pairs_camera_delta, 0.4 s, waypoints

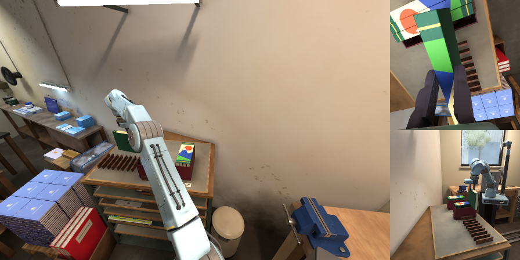R -343 25 808, 15 86 50, -26 52 -82, 19. Camera 736, 0 -85 -52

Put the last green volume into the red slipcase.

position x=-16 y=+5 z=-6 rotation rx=+0.5 ry=+35.4 rz=+22.2 grip=-19
